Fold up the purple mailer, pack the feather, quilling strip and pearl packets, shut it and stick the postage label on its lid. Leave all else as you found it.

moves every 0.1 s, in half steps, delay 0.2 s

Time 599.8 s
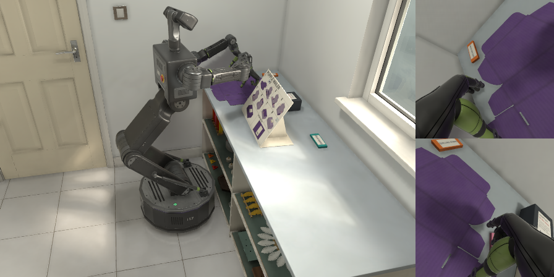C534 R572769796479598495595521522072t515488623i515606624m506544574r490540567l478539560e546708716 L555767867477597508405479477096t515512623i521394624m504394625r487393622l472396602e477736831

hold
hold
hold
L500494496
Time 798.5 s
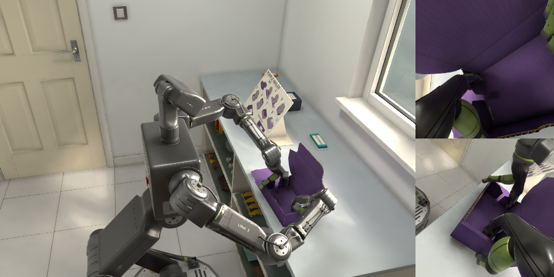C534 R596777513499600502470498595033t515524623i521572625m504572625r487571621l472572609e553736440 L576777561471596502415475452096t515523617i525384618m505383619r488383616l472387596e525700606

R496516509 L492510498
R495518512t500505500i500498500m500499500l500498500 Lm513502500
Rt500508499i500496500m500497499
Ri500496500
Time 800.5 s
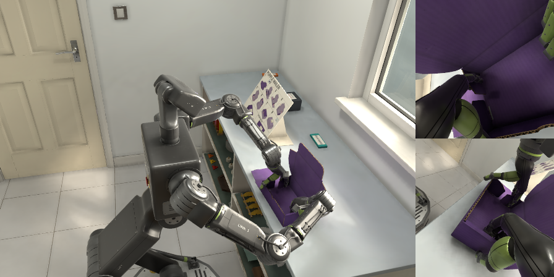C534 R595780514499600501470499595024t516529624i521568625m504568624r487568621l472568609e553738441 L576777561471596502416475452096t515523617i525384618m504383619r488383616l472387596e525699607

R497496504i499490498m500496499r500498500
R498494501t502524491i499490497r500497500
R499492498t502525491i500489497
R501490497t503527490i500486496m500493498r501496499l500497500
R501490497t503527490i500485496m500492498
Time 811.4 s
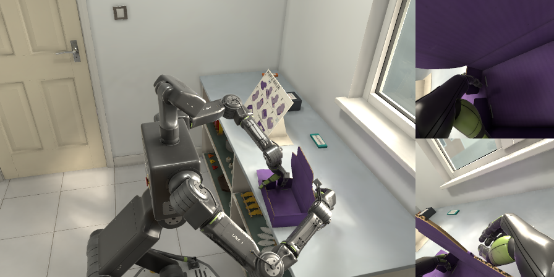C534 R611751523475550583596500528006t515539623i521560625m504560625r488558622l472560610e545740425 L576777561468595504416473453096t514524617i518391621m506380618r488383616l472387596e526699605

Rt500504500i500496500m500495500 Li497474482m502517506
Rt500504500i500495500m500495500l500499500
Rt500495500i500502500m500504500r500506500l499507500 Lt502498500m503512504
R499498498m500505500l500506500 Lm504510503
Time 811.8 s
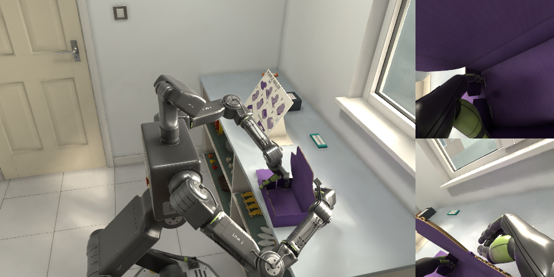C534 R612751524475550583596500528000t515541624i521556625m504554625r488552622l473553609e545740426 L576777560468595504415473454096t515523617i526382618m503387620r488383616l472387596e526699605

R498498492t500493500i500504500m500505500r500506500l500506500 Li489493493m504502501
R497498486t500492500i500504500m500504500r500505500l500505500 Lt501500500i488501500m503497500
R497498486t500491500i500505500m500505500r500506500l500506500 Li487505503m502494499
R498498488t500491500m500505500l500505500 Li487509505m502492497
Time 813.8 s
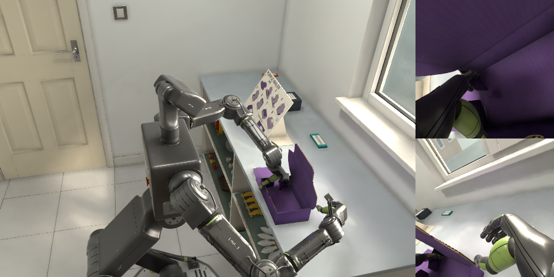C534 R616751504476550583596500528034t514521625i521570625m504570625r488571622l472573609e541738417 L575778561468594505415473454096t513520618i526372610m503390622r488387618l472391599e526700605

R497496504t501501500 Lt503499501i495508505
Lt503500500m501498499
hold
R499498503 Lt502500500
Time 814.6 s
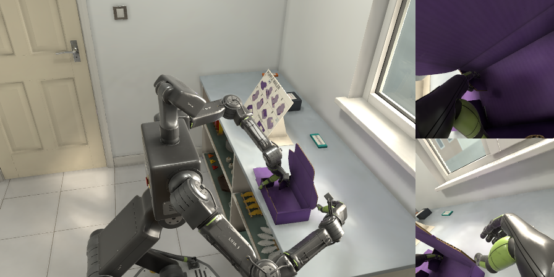C534 R616751504476550583596500528031t515524624i521570625m504570625r488571622l472573609e541738417 L575778561467594505415473454096t513521617i526372610m502389622r488387618l472391599e526700605

R501498452499498498500t501497500i500502500m500502500r500502500l500502500e490490478 Lt501496502i495510505m502499500
R489500447496492493500t500497500 Lt502495502m502500500
R470500457492482486500t500496500i500503500m500503500r500503500l500503500 Lt502496502i495509505
R452502469487476480500t500497500i500503500m500504500r500503500l500503500 Lm502499500
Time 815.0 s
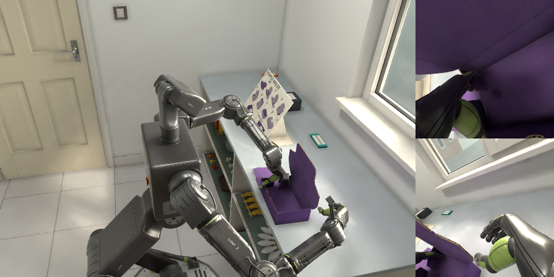C534 R616751499475551583596500529032t515524625i521570625m504570625r488571622l472573609e540738415 L575778561467594505415473454096t513522617i526372610m502389622r488387618l472391599e526700605

R442502477485472476500t500497500i500503500r500503500l500503500
R440502482485470476500t500496500i500504500m500504500r500504500l500504500
R443502483484470475500 Lt502498501
R450500491484468475500t500495500i500505500m500505500r500505500l501505500 Li495507504
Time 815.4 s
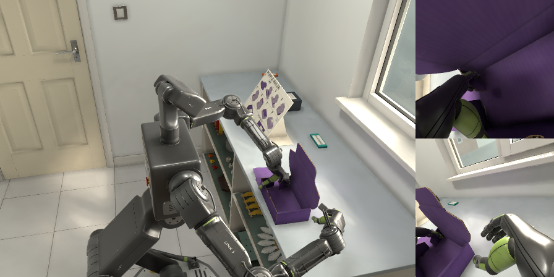C534 R607752491470562573589490545040t515519625i521574625m504575625r488575622l472577609e535736408 L575777561467594504415473454096t513521617i526373610m502389622r488387619l472391599e526700605

R456502499481466474500t500497500i500503500m500503500r500503500l501503500 Lt502499500
R463502506480466472500t500495500i500505500m500505500r500505500l500504500 Lm502499499
R466502509482464471500t500497500i500503500m500502500r500503500 Lt502500500
R466502509482464471500t500494500i500505500m500505500r500505500l500505500 Lt502499500
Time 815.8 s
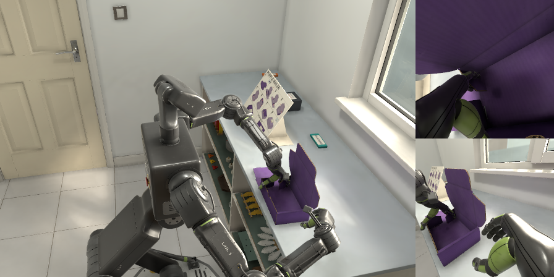C534 R596754488469576556572481566050t515515625i521579625m504580625r488580622l473582609e532734404 L575778561467594504415473454096t513521617i526373610m502389622r488387618l472391599e526700605

R466502509480466472500t500497500i500503500m500503500r500503500l500503500 Lt502498501m502499500
R468502513480466472500t500494500i500506500m500506500r500506500l500505500 Lt502497502i495508505
R472504515482464471500t500497500i500503500m500503500r500503500l500502500 Lm502500500
R481502524483466473500t500494500i500505500m500506500r500505500l501502500
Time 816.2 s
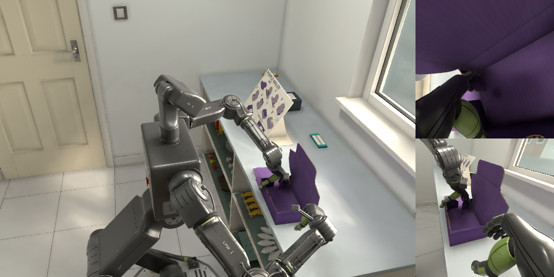C534 R589756489475590536547479585060t515509625i521584625m504584625r488585622l472587609e534733405 L575778561467594504415473454096t513520617i526373610m502389621r488387618l472391599e526700605

R489500535483468473500t500496500m500504500l500503499 Lt502498501m502499500
R497500540483468473500t500494500i500506500m500506500r500506500l500505498 Lt502499501i495507504
R498500542483466473500 Lt502500500
R499500541483468473500t500495500i500505500m500505500r500505500l500505498
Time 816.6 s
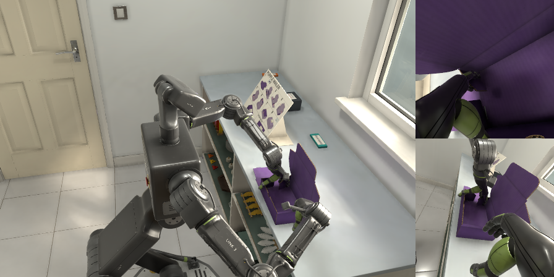C534 R585757493488598518520485597071t515504625i521590625m504590625r488590622l473591609e539733410 L575777561467594504415473454096t513521617i526373611m502389622r488387618l472391599e526700605

R498502542483468473500t500496500i500504500m500504500r500504500l500505498 Lt502500500m502498500
R495510550485472476500t500496500i500503500m500503500r500504500 Li495506504
R493520558489480483500i500502500 Lm502498499
R493518542493490490500 Li495506503
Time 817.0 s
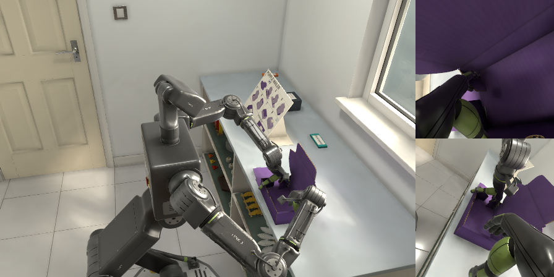C534 R586758502506600504493497600084t515498625i521596625m504596625r488597622l472597606e546732419 L575777561467594504415473454096t513522617i526373611m502388622r488387618l472391599e526700605

R495506516497496495500
Lt502501499
Lt502499500i495507504m502499500
Lt501496502i495508505m502500500
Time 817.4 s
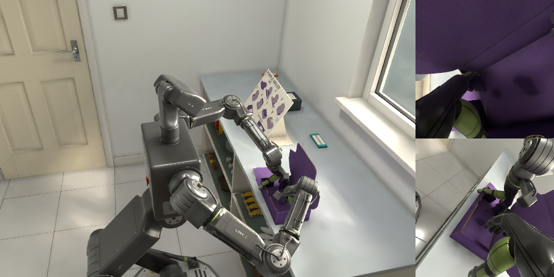C534 R586761510514599498483504598088t515495625i521598625m504597625r488599622l472598606e550733427 L575778561467594504415473454096t513522617i526373610m502388621r488387618l472391599e526700605

Lt501495502i495509505m502501500
R498508505
R496532518501500502500e499510507 Lt502496502
R494552526
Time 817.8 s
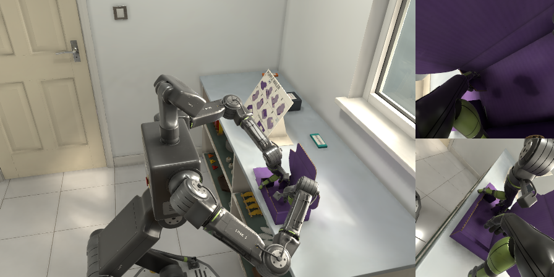C534 R586761510514599499483504598088t515495625i521598625m504597625r488599622l472598606e550733427 L575778561467594505415473454096t513521617i526373611m502388622r488387618l472391599e526700605

R493558529
R493554524 Lt502498501i495507504m502499500
R495546516
R498538508 Lm502498500
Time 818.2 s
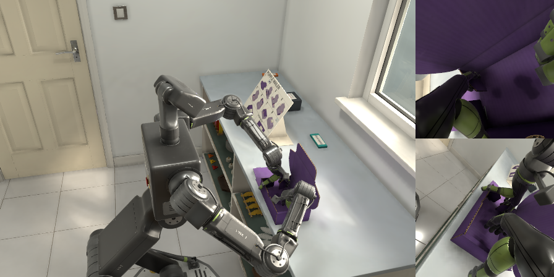C534 R585771515513599499483503598088t515495625i521598625m504597625r488599622l472598606e549737430 L575777561467594504415473454096t513521617i526373611m502389622r488387619l472391599e526700605

R497530504 Lt502499501
R498520501 Lt502500500
R497510499 Lt502500500i495506504
Lt502500500
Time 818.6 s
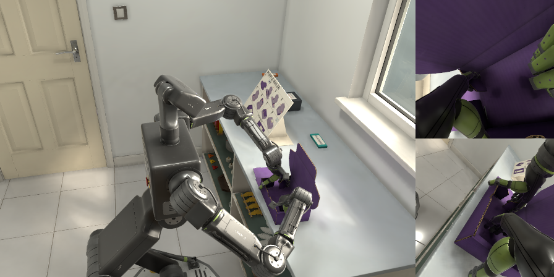C534 R585780517513599499483503598088t515495625i521598625m504597625r488599622l472598606e548741431 L575777561467594504415473454096t513521617i526373611m502388622r488387619l472391599e526700605

R497510499497500499500 Lt502501500
hold
Li495506503
L497500499
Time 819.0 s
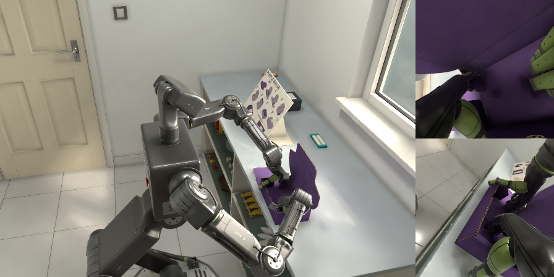C534 R585781517514599501483501598088t515495625i521598625m504597625r488599622l472598606e547741431 L575777561467594504416473454096t514521617i526373611m502388622r488387618l472391599e526700605

L497492499t502501499
L497482499i496506503m502498499
L499472498t500501499i496507504m502496498r500498498l500496497e503482496
L501472497t499502499i496506504m502493496r500494496l499493495e503480494
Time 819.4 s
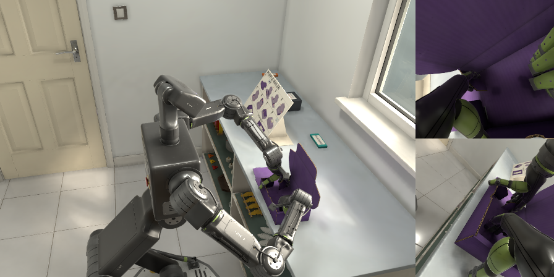C534 R585781517514599502482501598088t515495625i521598625m504597625r488599622l472598606e547742431 L575777561466594504416472454096t515523617i526373611m502388622r488387619l472391599e526700605

Lt500503499i496506504m502493496r500493495l500493494
Ri500499500 Li496505503m502494496l500495496
R499510498 Li495506503m502495496
Ri501498500 Li495504502m503496497
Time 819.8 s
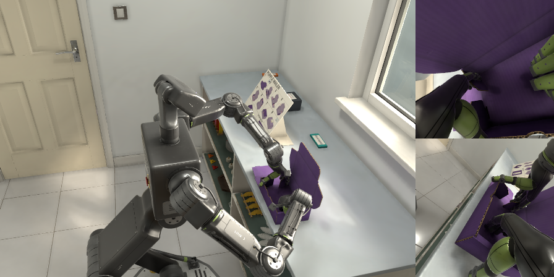C534 R585780517514599502482501598088t515495625i521599625m504597625r488599622l472598606e547741431 L575773560466594504416472453096t515525615i525377614m502383619r488381614l472385595e526697605

Rm501501500 Li494505503
hold
Ri501498501 Lm504497499
Ri501497501 Li494506502
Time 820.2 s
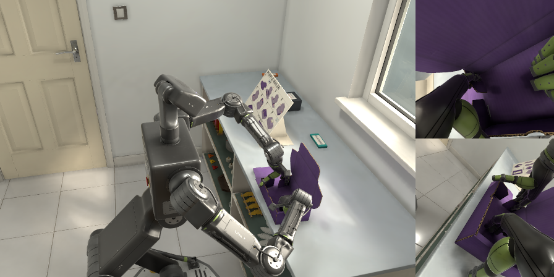C534 R585781517514599501483501598088t515495625i521599625m504597625r488599622l472598606e547741431 L575773561466594504416472453096t515526615i523379615m502380616r488380613l472383593e526697605

Rm500501500 L497490499m505498499
L496472497i494506502
L495456498i494506502m506499499
L493450499i494504501
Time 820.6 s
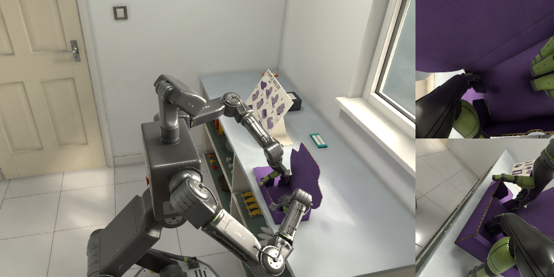C534 R585780517514599502483501598088t515495625i521598625m504598625r488599622l472598606e547741431 L575772560466594504416472453096t515526615i522380616m502379616r488380613l472383593e526697605

L493450499i495501500
Ri500497501 L491450500m503501501
L490458499i499497499m500501501
L493476499i502496498m498502501
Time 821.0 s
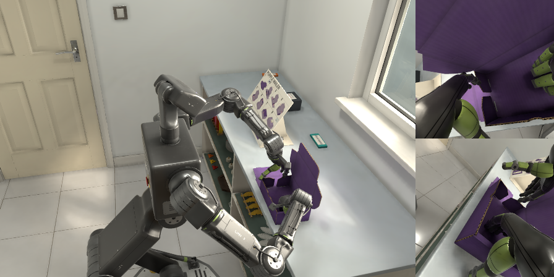C534 R585781517514599502483501599088t515495625i521598625m504598625r488599622l472598606e547741431 L574762560466594505416472453096t515526615i517385617m507378615r488380613l472383593e525692607

Ri501497501 Li503496498m498502501
Lm498502501
Li502499500
hold
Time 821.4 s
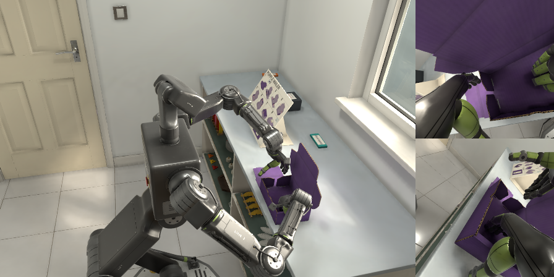C534 R585781517514599501483501598088t515495625i521598626m504598625r488599622l472598606e547741431 L573757560466594505416473453096t515526615i519382616m505380617r488380613l472383593e524689607

hold
L497500504
hold
hold
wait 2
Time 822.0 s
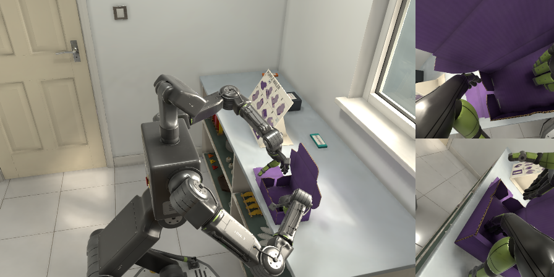C534 R585781517514599502483501598088t515495625i521598626m504598625r488599622l472598606e547741431 L573758560466594505416472453096t515526615i521381616m504380617r488380613l472383593e524689607

Ri501497500 Lt500498501i500502502m500501501
Lt500494504i500507505m500505503r500503502l500501501
Lt503490506i500511507m500510506r500508505l500505504
Lt503489506i500511506m500511507r500508506l499506505
Lt500492504m500508505r500508505l500509507
Lt498495502r500507504l500507505
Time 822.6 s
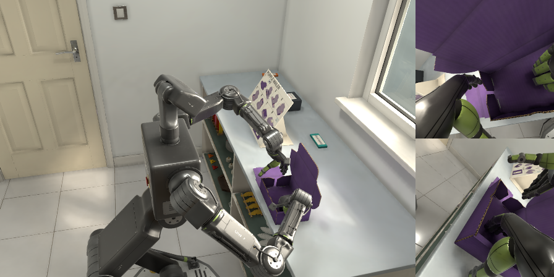C534 R585781517514599501483501598088t515495625i521598625m504598625r488599622l472598606e547741431 L573758560466594505416472453096t516521619i521387621m504385620r488383615l472385594e524689607

Ll501506504
Lm500501500
hold
Ri501496501
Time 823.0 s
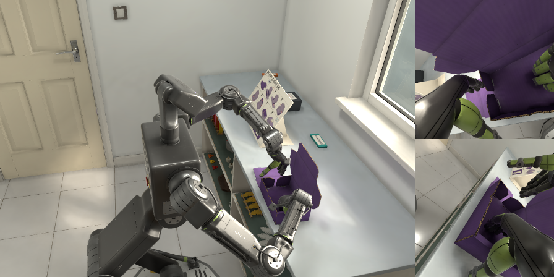C534 R585781517514599501483501598088t515495625i521598625m504598625r488599622l472598606e547741431 L573758560466594505416472453096t515512623i521394624m504393625r488392621l472395601e524689607

hold
Lt500499500i500501500m500502500r500502500l500501501
R498492496 L497500495500518496500e496492505
R499472494t500502500i501494501m500497500r500499500l500498501 L499500489498544492500t500498501i500503501m500503500r500503500l500502501
R502454495t500505501i500497501m500498500r500497500 L499500485497558490500t500498501
R499448494t501516502i499493501m500495501r500494500l500496502 L499500485494562489500t500497501i500503501m500503500r500503500l500502501
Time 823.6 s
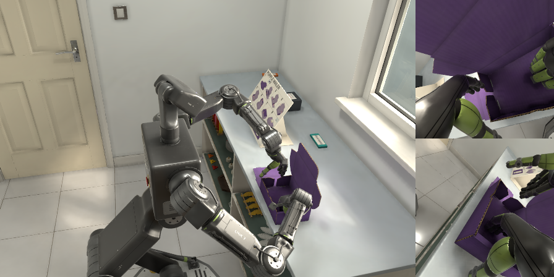C534 R585780517513599500483502598087t515495625i522595626m504598625r488599622l472598606e547741431 L573758560469595508411474462096t515511623i521396624m504395625r488395622l472397603e523688608

R499452494t500503499i499499499m500496500r500496500 L499500485494562489500
R499456494m500495500r500496500l500496502 L499500485496560488500t500497500i500503500m500503500l500499500e478504527
R501460493t500496499i500500499m500496500r500496500 L499502485496560488500t500495501i500503500r500502500l500502501e479504525
R501466493t500505500i500497500m500498500r500494500l500496501 L500502487494562489500t500499500i500501500m500502500r500501500l500501501e478508526
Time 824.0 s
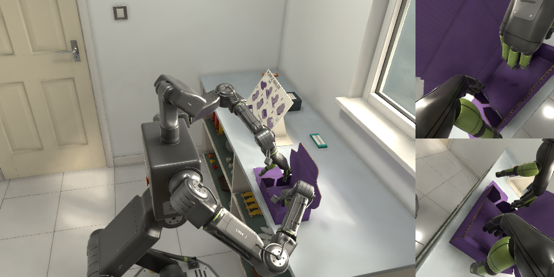C534 R585769516514599499483503598072t515504625i521590626m504593625r488594622l472594607e549737430 L573758556482597518402481508094t515508624i521399625m504399625r488398622l472399604e519689614

R499468494t501520500i500490501m500495500l500497501 L498504488495562491500t500494501i500502500m500502500r500503500l500503502e478510526
R499468494t500504500i500495500m500495500r500496500l500497501 L496502488497560490500t499500500i500501500r500501500e480512522
R503472485503506505500t500500499i500497500m500495500r500497500l500497500 L498502488496560488500t500494501i500503501m500503501r500504500l500503501e483510518
R509476475507514510500t500504499i500498499r500495500l500495500 L500502487494560489500t500502499i500501500m500502500r500501500
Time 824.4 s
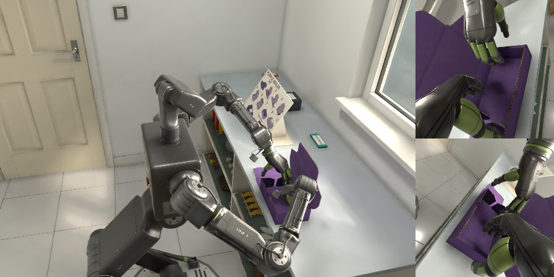C534 R585762514514599500483503598058t516513625i521585626m504588625r488588622l472590609e551734429 L574759553499598520416488552086t515503625i521402626m504401625r488401622l472401605e515691619

R512482459511522517500t500499500i500500499r500499500l500498500 L501502488495562491500t500498499i500504500m500504500r500504500l500501501
R516486446517530523500t500506500i500497500m500497500r500495500l500496500 L501502488496562488500t500499499i500502499m500505500r499505500l499500500
R518488440520536528500t499500500i500499500m500499500r500499500l500499500 L501502488496562488500t500496500i500503500
R518488440520536528500t500503500i500498500m500499500r500494500l500495500 L499502489497560490500t500493501i500502500
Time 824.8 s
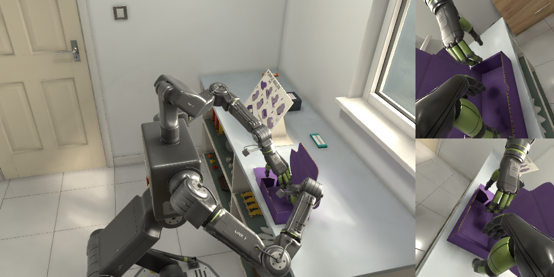C534 R587757507505600505495495600056t515513624i521583625m504584625r488584622l472585609e549733424 L575760551514598514448496585081t515501624i521406626m504405625r488404622l473406607e511693622

R519490442520536528500t501515498i500491499m500495499l500496500 L499524494498542492500t500499500i500501500r500501500
R522492445520538528500t500503500i500495500m500495500 L499554498498518496500t500495500i500502500m500501500e504534495
R529494462521540530500m500495500 L497570499t500490500i500506501m500503500
R537498480522542533500 L497570499t500502500i501500500m500500499
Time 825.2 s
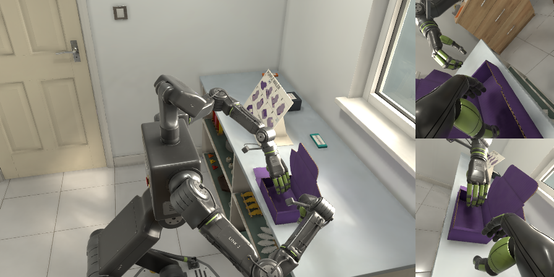C534 R591755495487597522526482595041t516522624i521576625m504580625r488578622l472579609e542733413 L576765548524597505481500598074t515497625i520408626m504408626r487408622l472406607e511700623

R542502493523544535500 L498560501m500499500
R543502500525546534500t500501500i500498500m500498500r500497500l500498500 L496546502i500497499
R542502502525546534500t500503500m500499500 L496534502
R544504501522546533500t500501500i500499500l500499500e495508503 L498526501
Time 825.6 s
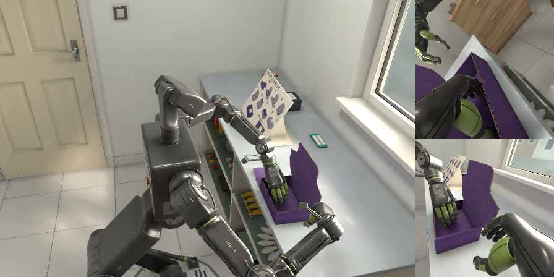C534 R599755491475585545560477577043t515518624i521576625m504577625r488577622l472579609e538735410 L576779548524597504482500598073t515497625i521409626m504408625r487408622l472406607e512708621

R544504501522546533500t500505500i500498500m500498500l500499500 L497526504
R544504501525546534500t500499500i500500501
R546508505525544534500t500499500 L498526505t501499500i501497501
R549508510522542532500t500501500i500498500m500498500r500497500l500498500
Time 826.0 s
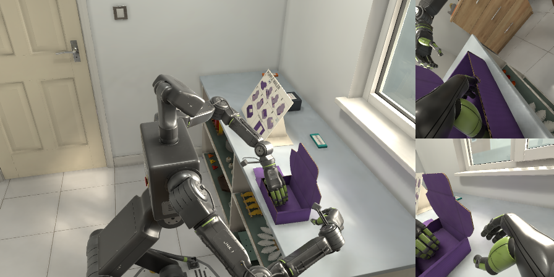C534 R609754492475567570587484547038t515521624i521574625m504575625r488575622l472577609e536738411 L576781548525597503482501598075t514499624i520410625m504408625r487408622l472406607e512710620

R559508525515532524500t500504500i500497499m500499500l500497500
R573508543509520513500t500501500l500499500 Lt501498500i501496500
R557506538504510507500t500504500i500496500m500499500l500499500
R524504519t500499500i500500501 Li502495500
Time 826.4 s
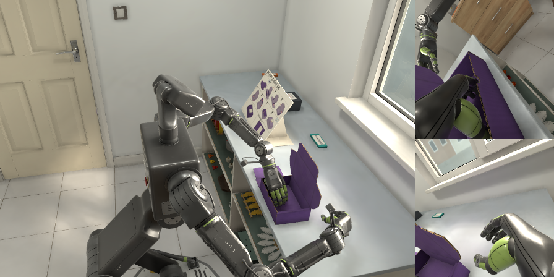C534 R621755496483551585598499520035t515523624i521572625m505573625r488572622l472575609e538740415 L576781548525597503482502598075t514499624i520410626m504408625r487408622l472406607e512710621

Rt500499500i500501500
Li501495500
Lt501498500
Li502494499
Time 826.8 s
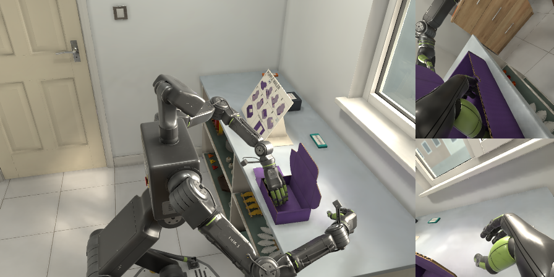C534 R626756500485550585598501517034t515522624i521571625m505572625r488572622l472574609e542741422 L576781548525597503482502598075t515499624i521410626m504408625r487408622l472406607e512710621

hold
R504502498
R505502497 Lt501498501
hold
Li501494500
